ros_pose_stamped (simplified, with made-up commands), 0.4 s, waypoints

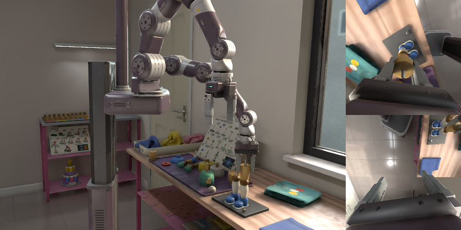R 303 -396 440, 0 0 -100, 81 58 0, 94. L 478 -122 174, 0 -1 -100, -98 20 0, 46. Base. Camera 92 -1397 606, 5 99 -15, 100 -5 1
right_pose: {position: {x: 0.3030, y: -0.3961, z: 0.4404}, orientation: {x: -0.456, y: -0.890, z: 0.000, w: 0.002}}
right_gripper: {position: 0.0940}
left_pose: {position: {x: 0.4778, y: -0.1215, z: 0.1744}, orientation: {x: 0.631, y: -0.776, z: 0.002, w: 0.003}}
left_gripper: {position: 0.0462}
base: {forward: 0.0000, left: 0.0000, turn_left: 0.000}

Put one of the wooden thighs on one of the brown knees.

right_pose: {position: {x: 0.3033, y: -0.3960, z: 0.4403}, orientation: {x: -0.456, y: -0.890, z: 0.000, w: 0.002}}
left_pose: {position: {x: 0.4783, y: -0.1214, z: 0.1744}, orientation: {x: 0.629, y: -0.778, z: 0.001, w: 0.003}}
left_gripper: {position: 0.0582}
